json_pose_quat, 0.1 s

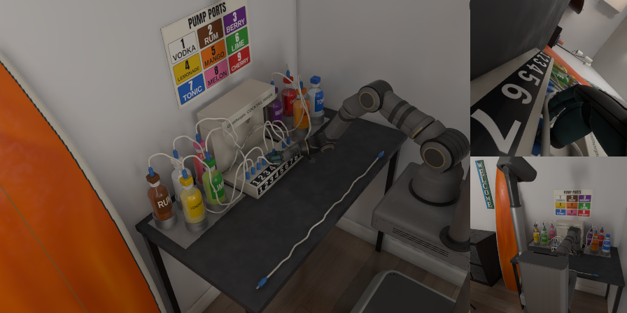R 640 87 84, 95 20 -25, -15 97 19, 21, tips 13 23 104, 20 58 105, 6 56 105. Base. Camera -150 1048 1072, 56 -55 -62, -75 -65 -11
{"arm": {"position": [0.640, 0.087, 0.084], "rotation": [0.601, -0.003, 0.790, 0.122], "gripper": 0.021, "thumb": [0.013, 0.023, 0.104], "index": [0.020, 0.058, 0.105], "middle": [0.006, 0.056, 0.105]}, "base": [0.000, 0.000, 0.000]}

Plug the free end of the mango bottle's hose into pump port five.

{"arm": {"position": [0.634, 0.085, 0.085], "rotation": [0.601, -0.003, 0.790, 0.121], "gripper": 0.027, "thumb": [0.013, 0.020, 0.105], "index": [0.020, 0.060, 0.106], "middle": [0.006, 0.057, 0.105]}}
